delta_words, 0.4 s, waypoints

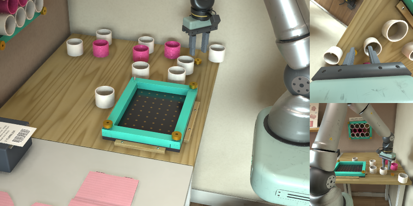R 164 667 1334, 0 100 0, -87 0 -49, 37. Camera 747, 1 55 83, 100 -3 0

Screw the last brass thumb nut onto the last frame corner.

R right 6 down 4 away 38 ccw 36
